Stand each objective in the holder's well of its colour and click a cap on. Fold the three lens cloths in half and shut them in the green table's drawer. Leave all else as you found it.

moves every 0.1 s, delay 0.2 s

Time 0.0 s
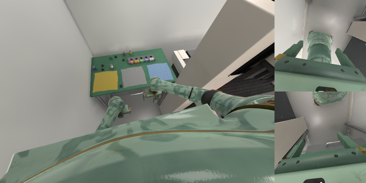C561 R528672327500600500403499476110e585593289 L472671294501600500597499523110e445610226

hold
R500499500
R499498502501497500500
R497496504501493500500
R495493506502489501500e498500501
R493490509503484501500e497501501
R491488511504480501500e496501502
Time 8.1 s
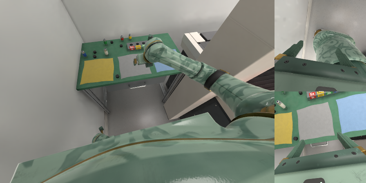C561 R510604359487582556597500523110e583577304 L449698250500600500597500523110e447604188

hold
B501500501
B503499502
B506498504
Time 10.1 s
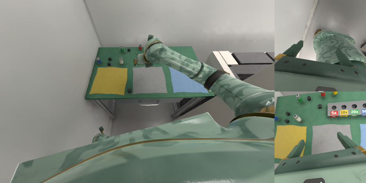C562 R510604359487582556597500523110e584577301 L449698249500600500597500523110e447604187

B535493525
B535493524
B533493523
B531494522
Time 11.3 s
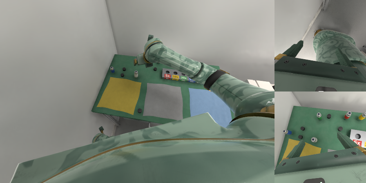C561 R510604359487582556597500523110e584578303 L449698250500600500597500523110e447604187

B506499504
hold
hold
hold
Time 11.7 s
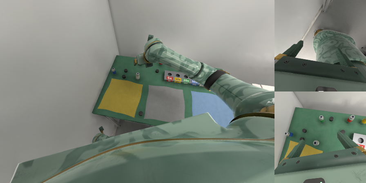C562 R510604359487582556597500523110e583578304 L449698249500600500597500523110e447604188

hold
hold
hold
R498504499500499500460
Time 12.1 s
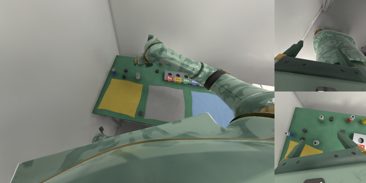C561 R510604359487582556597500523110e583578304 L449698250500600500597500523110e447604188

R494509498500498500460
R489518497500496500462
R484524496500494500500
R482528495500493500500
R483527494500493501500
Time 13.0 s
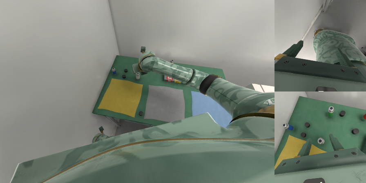C561 R501619357480582554594500535060e580582302 L449698250500600500597500523110e447604188

hold
hold
R500502500
R500505500
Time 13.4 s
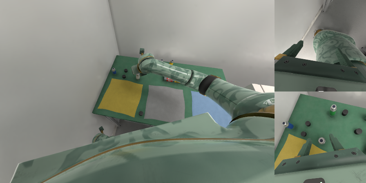C561 R500620356479582553593500536060e579583302 L449698250500600500597500523110e447604188

R500510500
R500515500
R500519500
R500521499
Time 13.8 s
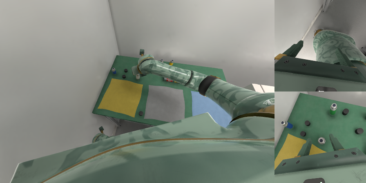C561 R500623356479582553593500536060e579583301 L449698250500600500597500523110e447604188

R501521499
R501517500
R500512500
R500507499
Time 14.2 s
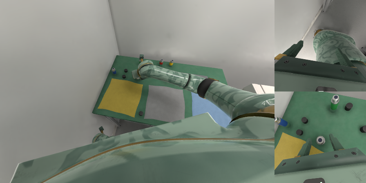C561 R500631356479582553593500536060e579586299 L449698250500600500597500523110e447604188

R500503499
hold
R500500500
hold
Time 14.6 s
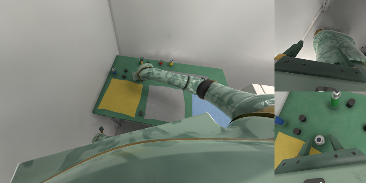C561 R500635356479582553593500536060e578586298 L449698250500600500597500523110e447604188

R500500500500500500492
hold
hold
R500499499501500500492
hold
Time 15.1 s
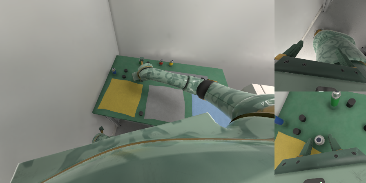C561 R500635356479582553593500536052e578586298 L449698250500600500597500523110e447604188

R500500500500500500492
hold
R500499500500500500492
hold
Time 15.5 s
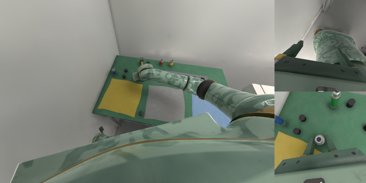C561 R500635356479582554593500536036e578587298 L449698250500600500597500523110e447604188

R500499499500500500492
R500500500
hold
hold
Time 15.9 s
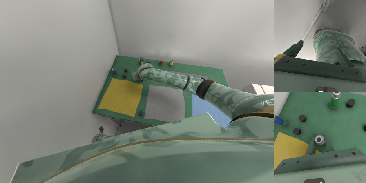C561 R500635356479582554593500536027e578586298 L449698250500600500597500523110e447604188

R500500500500500500492
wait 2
R500495500
R500488500
R501477500
R505470499
R516471500500503500500
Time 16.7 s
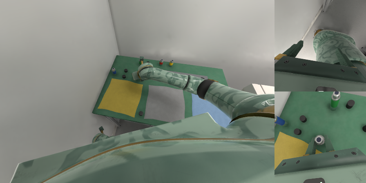C561 R500633356479582554593500536027e579586299 L449698250500600500597500523110e447604188

R528478500500506500500
R540488499500509500500
R548495499500510500500e533495486
R552499499500511500500
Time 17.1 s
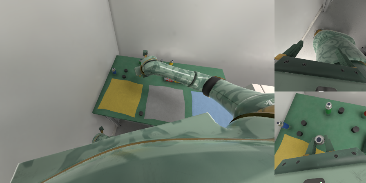C561 R506622356481582554595500532027e584582300 L449698250500600500597500523110e447604188

R553500498500511499500
R552500498500511499500
R552500498500511500500
R552499498500511500500
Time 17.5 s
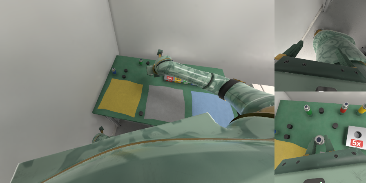C561 R527621355489582557598500518027e598579293 L449698250500600500597500523110e447604188

R552499499500511500500
R552499498500511499500
R552499498500511499500
R552499498500510500500
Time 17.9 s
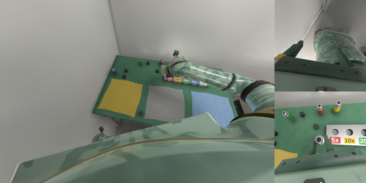C561 R549621354498582557600501502027e612572286 L449698250500600500597500523110e447604188

R552499498500510500500
R552499497500511500500
R551499497500511499500
R551499498500511499500
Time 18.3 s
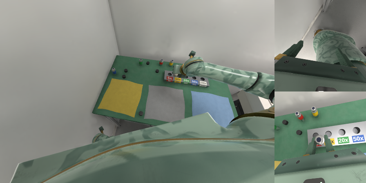C561 R571621353507582557599500487027e623560279 L449698250500600500597500523110e447604188

R552499498500511500500
R552499497500510500500
R551499497500510500500
R551499497500511499500
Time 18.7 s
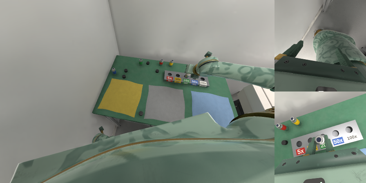C561 R592621352516582555596500471027e629548274 L449698250500600500597500523110e447604188

R550500497500511499500
R542503498500509500500
R531506498500506500500
R517509499
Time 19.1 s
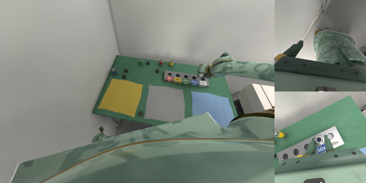C561 R613621351525582552590500457027e632538270 L449698250500600500597500523110e447604188

R506510499
R500506499500501500500
hold
hold
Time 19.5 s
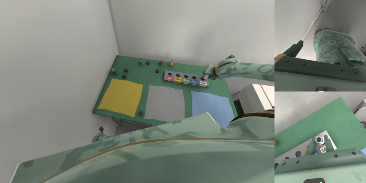C561 R622625351527582550588500452027e632538270 L449698250500600500597500523110e447604188

hold
R500500500
hold
hold
R499500499
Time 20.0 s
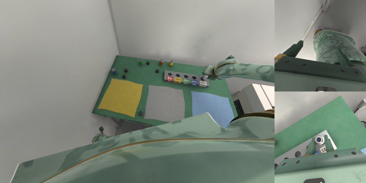C561 R622626351528582550587500452027e632538270 L449698250500600500597500523110e447604188

R499501499
R499502499
R499504499
R499505499
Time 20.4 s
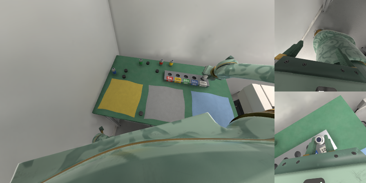C561 R622626350528582550588500452027e632538270 L449698250500600500597500523110e447604188

R500505499
R500505499
R500505500
R500505500
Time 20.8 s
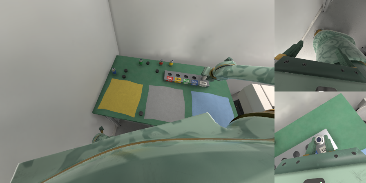C561 R622629350528582550587500452027e632540270 L449698250500600500597500523110e447604188

R500505500
R499505499
R500504500
R500504500
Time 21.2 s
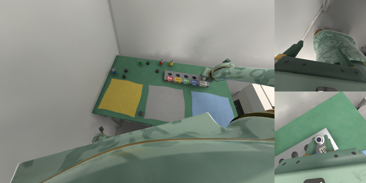C561 R622631350528582550587500452027e632542270 L449698250500600500597500523110e447604188

R500503500500499500500
R499503499
hold
R500500500
